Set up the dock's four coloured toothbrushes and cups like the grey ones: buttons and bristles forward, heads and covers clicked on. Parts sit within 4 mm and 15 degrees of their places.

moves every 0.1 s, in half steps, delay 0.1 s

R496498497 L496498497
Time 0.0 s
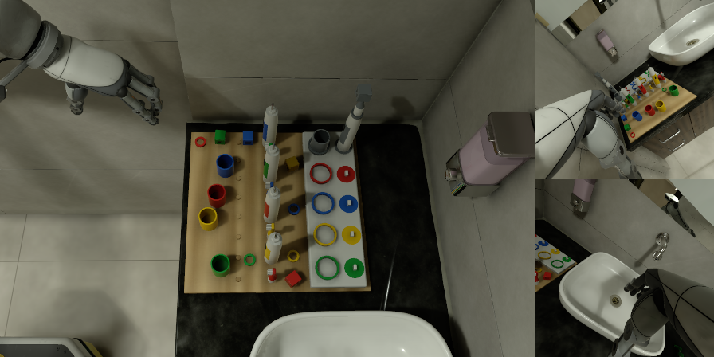C567 R496669232500600500600500500104t509490633i525612635m507613635r489613631e459627145 L443674351500600500400500500104t509510633i525388635m506387635r489387631e342665368

R498494497 L497494499
R499484498e502488503 L499482498e503484501
R499470498e502472503 L498468497e503468501
R496456497e500458504 L498456497e501456502
R495446496e499454503 L496446497e504452503
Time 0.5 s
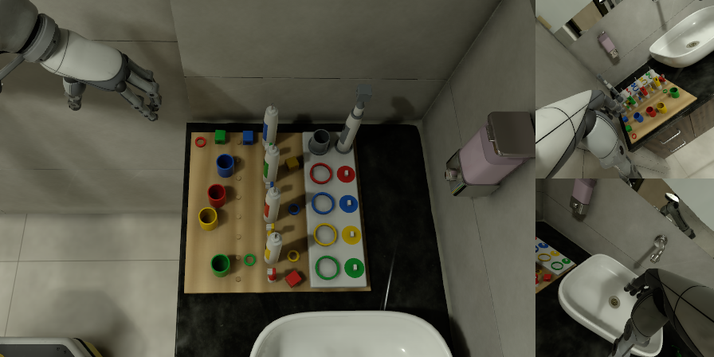C567 R497665232500600500600500500104t509490633i525612635m507613635r489613631e459624145 L444670351500600500400500500104t509510633i525388635m506387635r489387631e342662368

R496444497e500452504 L497444499e505450502
R499448498e500454504 L496448497e503450501
R499454498e500458504 L498454497e503454501
R499456498e499458503 L498454497e503456501
R496458497e501460502 L499456498e503458501
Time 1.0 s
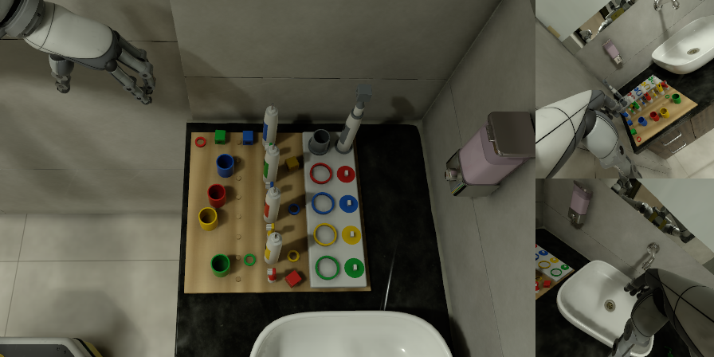C567 R496651232500600500600500500104t509490633i525612635m507613635r489613631e459612145 L443657351500600500400500500104t509510633i525388635m506387635r489387631e342650368

R496454497e501458502 L496454497e503456501
R496454497e502458503 L496454497e503454501
R498454497e500456504 L496452497e503452501
R498456497e501458502 L499456498e503454501
R498462497e501462502 L498462497e500458500
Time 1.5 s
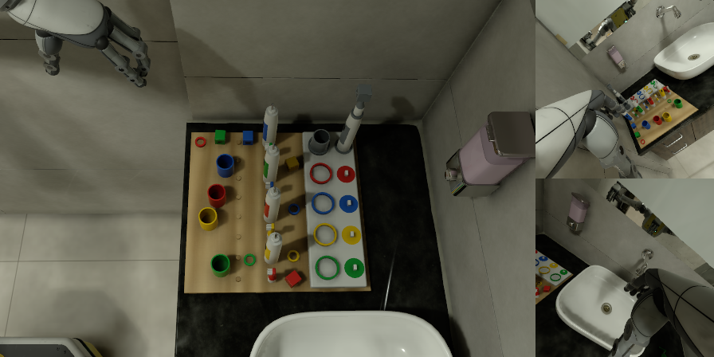C567 R496640232500600500600500500104t509490633i525612635m507613635r489613631e459601145 L443646351500600500400500500104t509510633i525388635m506387635r489387631e343639368

R496474497e502472503 L496474497e499468498
L496488497
hold
hold
R499496498
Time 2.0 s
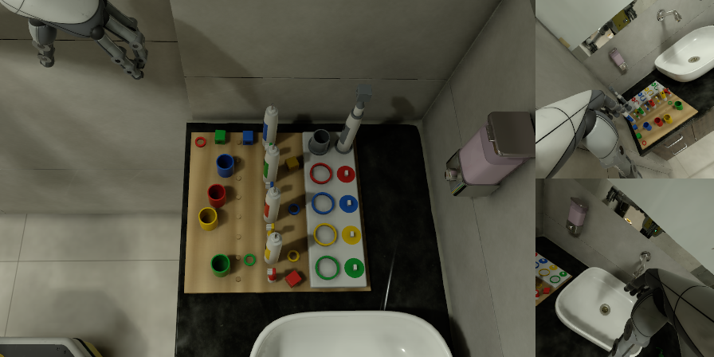C567 R496636231500600500600500500104t509490633i525612635m507613635r489613631e459595145 L443642351500600500400500500104t509510633i525388635m506387635r489387631e342633368

hold
hold
Lr500503500
Lr499526500
Li501500500r499558482
Lr500563454
